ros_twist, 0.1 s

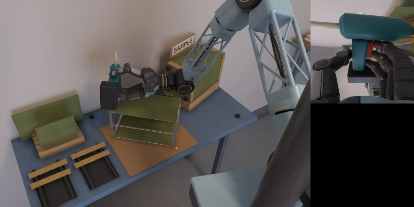R 672 398 310, 12 99 0, -9 1 -100, 45, tips 0 -36 175, 30 33 177, 0 33 178, -30 18 179. Base. Camera -243 426 986, 74 -16 -65, -19 -98 3

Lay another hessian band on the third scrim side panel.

twist: {linear: {x: 0.018, y: -0.005, z: -0.002}, angular: {x: 0.00, y: 0.00, z: 0.00}}
gripper: {position: 0.031}
thumb: {thumb_x: 0.000, thumb_y: 0.000, thumb_z: 0.000}
index: {index_x: 0.000, index_y: 0.000, index_z: 0.000}
middle: {middle_x: 0.000, middle_y: 0.000, middle_z: 0.000}
ring: {ring_x: 0.000, ring_y: 0.000, ring_z: 0.000}
cmd_vel: {linear: {x: 0.000, y: 0.000}, angular: {z: 0.00}}
